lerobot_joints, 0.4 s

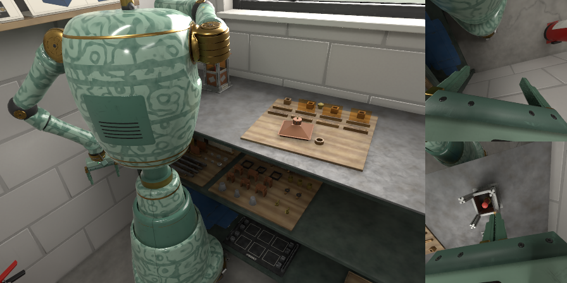R joints 102 -10 -98 45 140 -109 117, 534 57 1113, -4 2 -100, 48 88 0, 1. L joints -10 52 -55 97 33 -55 104, 131 324 646, 1 1 -100, -56 83 0, 110. Torso joints 401. Base. Camera -817 -393 1497, 82 16 -54, 16 -99 -6
{"right_j1.pos": 102.2, "right_j2.pos": -9.6, "right_j3.pos": -97.8, "right_j4.pos": 44.6, "right_j5.pos": 139.6, "right_j6.pos": -109.1, "right_j7.pos": 117.4, "right_grip.pos": 1, "left_j1.pos": -9.7, "left_j2.pos": 51.8, "left_j3.pos": -54.7, "left_j4.pos": 96.8, "left_j5.pos": 33.2, "left_j6.pos": -54.7, "left_j7.pos": 103.7, "left_grip.pos": 100, "t1.pos": 401.2, "forward.pos": 0.0, "left.pos": 0.0, "turn_left.pos": 0.0}

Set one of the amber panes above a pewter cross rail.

{"right_j1.pos": 102.6, "right_j2.pos": -8.4, "right_j3.pos": -98.6, "right_j4.pos": 48.8, "right_j5.pos": 137.3, "right_j6.pos": -106.7, "right_j7.pos": 119.0, "right_grip.pos": 0, "left_j1.pos": -9.7, "left_j2.pos": 51.8, "left_j3.pos": -54.7, "left_j4.pos": 96.8, "left_j5.pos": 33.2, "left_j6.pos": -54.7, "left_j7.pos": 103.7, "left_grip.pos": 100, "t1.pos": 401.2, "forward.pos": 0.0, "left.pos": 0.0, "turn_left.pos": 0.0}
